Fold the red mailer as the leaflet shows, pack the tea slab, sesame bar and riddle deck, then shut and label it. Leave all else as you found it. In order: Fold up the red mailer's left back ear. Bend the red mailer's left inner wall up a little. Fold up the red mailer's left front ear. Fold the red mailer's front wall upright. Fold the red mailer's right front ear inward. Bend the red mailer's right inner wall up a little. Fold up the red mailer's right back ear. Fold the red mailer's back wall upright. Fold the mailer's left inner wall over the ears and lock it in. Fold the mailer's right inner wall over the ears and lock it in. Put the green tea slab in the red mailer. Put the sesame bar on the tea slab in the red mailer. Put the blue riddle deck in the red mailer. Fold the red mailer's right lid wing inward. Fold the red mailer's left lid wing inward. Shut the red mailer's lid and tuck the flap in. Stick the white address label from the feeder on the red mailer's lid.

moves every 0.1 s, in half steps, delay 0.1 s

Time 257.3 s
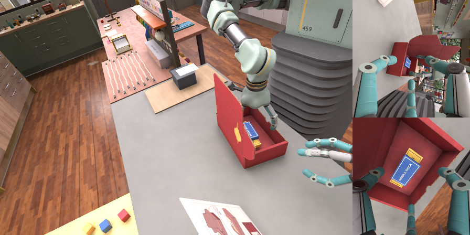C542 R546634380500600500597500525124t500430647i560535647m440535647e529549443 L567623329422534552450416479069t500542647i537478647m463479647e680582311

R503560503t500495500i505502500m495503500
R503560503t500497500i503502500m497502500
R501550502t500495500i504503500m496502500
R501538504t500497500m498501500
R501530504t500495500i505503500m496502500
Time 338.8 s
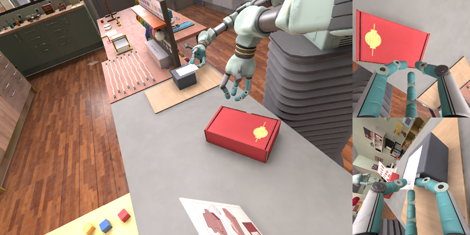C542 R496640510459521411508598519020t500481646i516509646m485509646e587608578 L531612393475597495405474482020t500518647i516492647m484491646e573532335

Rt500501500i498499500m502499500
Rt500505498i494497497m505497497
Rt500501500i499499500m501499500
Rt500504499i496497498m505497498
Rt500498501i503502502m497502502
Rt500502499i497499499m502499499
Rt500501501i500500502m499501502
Rt500501500i499499500m502499500
Rt500505498i494496497m507496497
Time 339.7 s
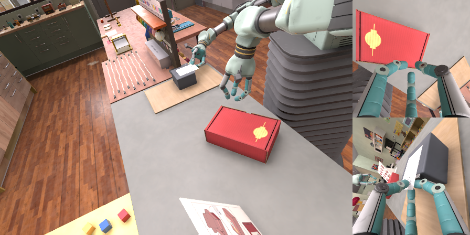C542 R496640510459521411508598519010t500486646i511506646m489507646e587608578 L531613393475597495405474482020t500518647i516492647m484491646e573532335

Rt500501501i500500501m500500501
R504496499t500501500i498499499m502499499
Rt500504498i495497497m504497497
Rt500509495i488493493m511493493
R502496499
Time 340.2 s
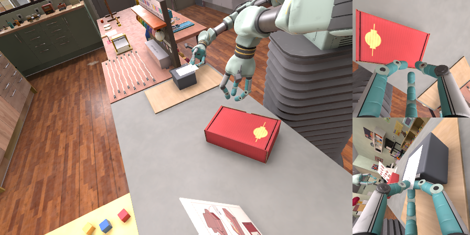C542 R496639510459521411508598519002t500489645i507504644m493504644e587608578 L531613393475597495405474482020t500518647i516492647m484491646e573532335

R502496499m509495495
Rt500507497
R502496499
hold
hold
R502482499
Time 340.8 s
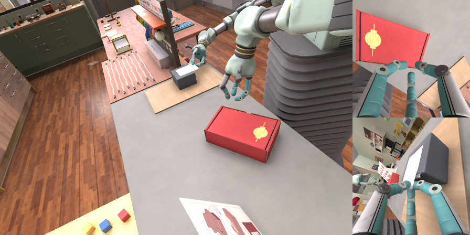C542 R496639510459521411508598519000t500490645i505503643m494503644e587608578 L531612393475597495405474482020t500518647i516492647m484491646e573532335

R504466499
R509446502
R516434504
R525424508t500507496
R529418507
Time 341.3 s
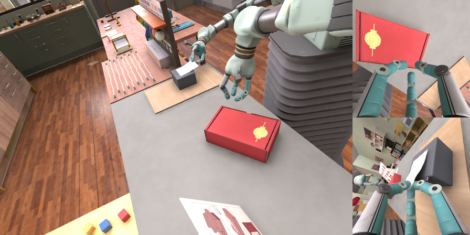C542 R497633510459521411508598519000t500490645i505503644m494503644e588604580 L531613393475597495405474482020t500518647i516492647m484491646e573532335

R533416499e520448530
R536420486502496499500
R538432448506492498500
R538450411510486497500
R537468378512482499500
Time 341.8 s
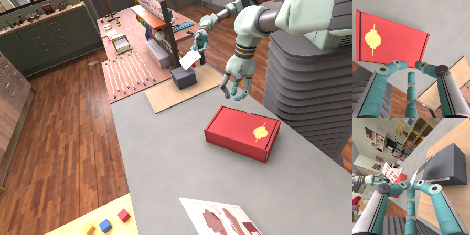C542 R503618509460522411508598520000t500490645i505503644m494503644e592594586 L531612393475597495405474482020t500518647i516492647m484491646e573532335

R535482362512480499500 L502500491
R534490356512478499500 L494506456e521534463
R533494354512478499500 L485514415e546562432
R533496354512478499500 L480520379500502500500e566580414
R532494352510478499500 L477524361e574584416
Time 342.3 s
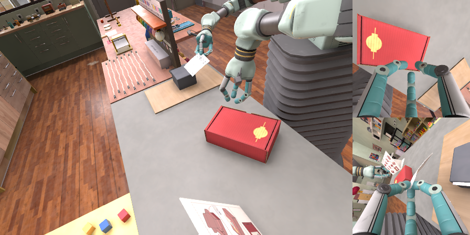C542 R510614483473529408506596529000t500490645i505503644m494503644e581591581 L530613388475597495405474482020t500518647i516492647m484491646e576536331

R533494354508478500500 L478524359e577578425
R534496356508478498500 L478522367501502502500e571564441
R532496359508476498500 L486516404
R532496359506476498500e407476401
R531496361506476498500e413482395
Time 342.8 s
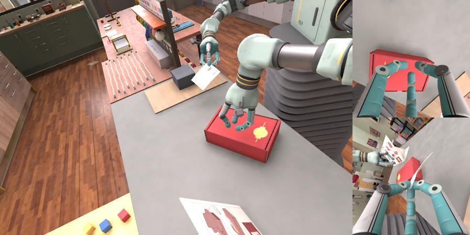C542 R517614454488535407502593535000t500490645i505503644m494503644e563588567 L525619362475597496405474483020t500518647i516492647m484491646e591550316

R530498365504478499500e421484391
R530496374504480499500e433498392
R530496380502480499500e442500392 L502496501
R529496384502480499500 L502496501
R527496387500482500500
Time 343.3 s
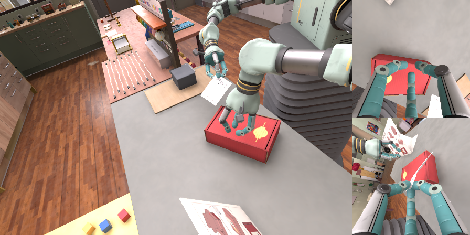C542 R523614427503538408497592538000t500490645i505503644m494503644e548585546 L525619359474596496405474483020t500518647i516492647m484491646e592551315

R525498387499482498500
R525498387499482498500
R525506392498482499500
R525518402498484499500
R519542431498488501500
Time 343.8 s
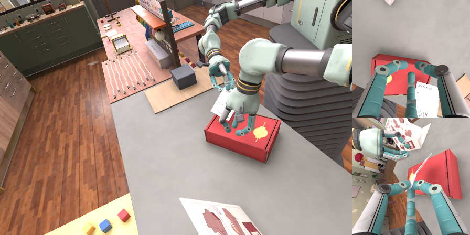C542 R528614403516538409493592538000t500490645i505503644m494503644e541587524 L525619359474596496405474483020t500518647i516492647m484491646e592551315

R512556459
R507548486
R503528497
hold
hold
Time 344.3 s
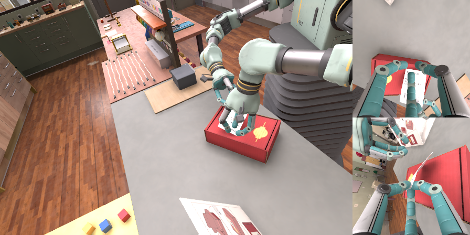C542 R531623394521538410491593537000t500490645i505503644m494503644e541595514 L525619359474596496405474483020t500518647i516492647m484491646e592551316

hold
hold
hold
R503496503
R504496505 L502496506
R504496507
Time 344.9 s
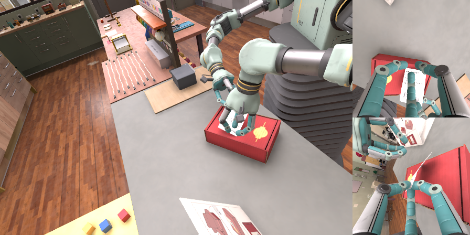C542 R530623394520538410491593537000t500490645i505503644m494503644e541595514 L525619359474596496405474483020t500518647i516492647m484491646e592551315

hold
L503496503
hold
hold
R504508505
R506520507
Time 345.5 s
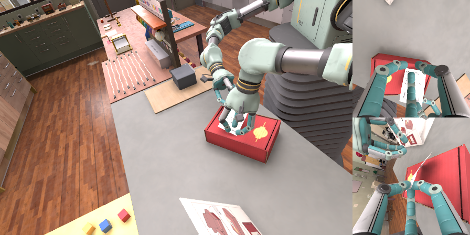C542 R531623394520538410491593537000t500490645i505503644m494503644e541595514 L525619360474596496405474483020t500518647i516492647m484491646e592551316

R507530511
R509532512 L501500510
R509534512500498500500 L499520544
R509534512 L495542582
R508534512 L495564597
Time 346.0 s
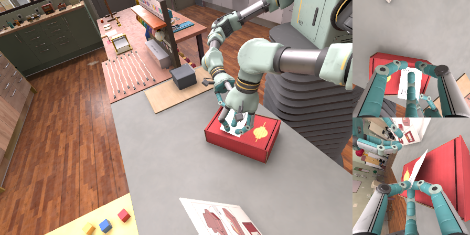C542 R532630396521538410491593537000t500490645i505503644m494503644e543599515 L525620362474596496405474483020t500518647i516492647m484491646e591551316

R508532512 L495572588
R506522509 L501570558
L504562530
R504500501500500500500 L505550511
L505538503
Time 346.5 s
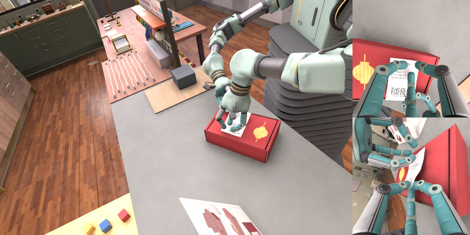C542 R532635398521538410491593537000t500490645i505503644m494503644e544604516 L524634376474597495405474483020t500518647i516491647m484491646e577554323

L502522501500500500500
hold
hold
Li500498501
Li500497501
Lm499498502
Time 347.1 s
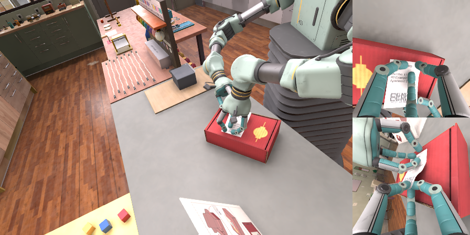C542 R532635397521538410491593537000t500490645i506503644m494503644e544604516 L524637376474597496405474483019t500518647i516493646m485492646e576556324

Rt500504499i496498498m504498498
Rt500499500i499500500m501500500 Li500496502
Rt500498500i501501500m499501500 Lm498498502
Rt500497500i503501500m498501500
R502498501i503501500m498501500
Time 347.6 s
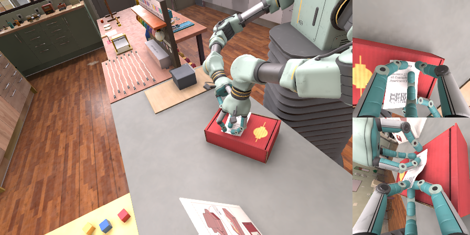C542 R533635398521538410491593537002t500488645i507503644m492504644e544604516 L524637376474597496405474483018t500518647i515492646m485492646e576556324

Rt500498500i502501500m498501500 Li501496502
Ri502501500
Rt500500499 Li501495502m497497501
hold
hold
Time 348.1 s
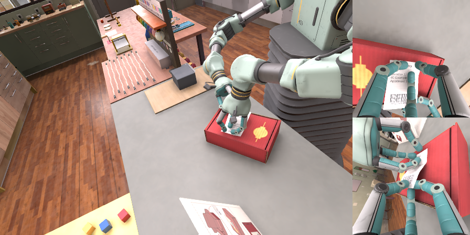C542 R533635397521538410491593537007t500487645i509504644m490505644e544604516 L524637376474596496405474483018t500518647i515492646m485491646e576556324

Ri501501500 Li502495502
hold
Li503495502
Ri502501501
hold
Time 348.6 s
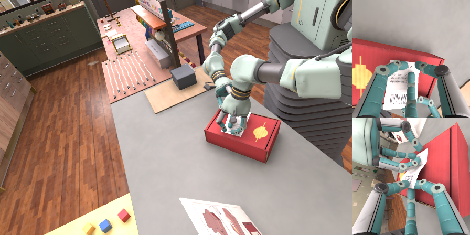C542 R533635397521538410491593537007t500487644i509505643m490505644e544604516 L524637376474596495405474483019t500518647i515492646m485491646e576556324

Li503494503
R501498502i501500501
Lm497498502
Li504494503
R501498502
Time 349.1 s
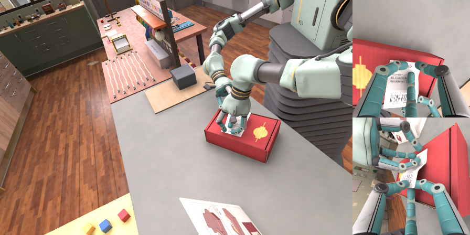C542 R533635397521538410491593537007t500487644i510505644m490505644e544604516 L524637376474596495405474483019t500518647i515492646m485491646e576556324

Ri500499500
hold
Rt500499502i502501501m498501501
Rt500497502i503503502m497502502 Li505493503m496498502
R503496503i504503502m496503502
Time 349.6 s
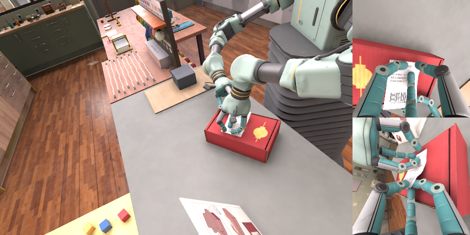C542 R532635398521538410491593537009t500486645i510505645m490506645e544604516 L524637376474596495405474483019t500518647i515491646m485491647e576556324

R510496514
R517496524m498502501
R524496535t500499500i502501500
R525496539t500498500i502501500m498501500
R526494543 Lm495498502
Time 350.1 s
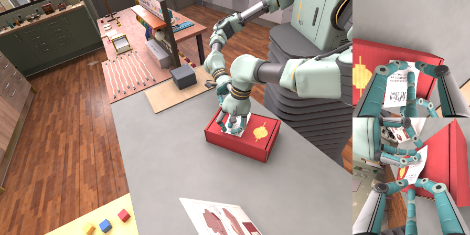C542 R534635400521538410491593537016t500484646i514508646m486508646e545603519 L524637376474596495405474483019t500518647i515491646m485491647e576556324

R523490548t500496500i503502500m496502500 Li505493503
R519484555
R512476561t500496500i504503500m496502500 Li506493503
R508472566t500497500
R506470569t500496500i504503500m496502500
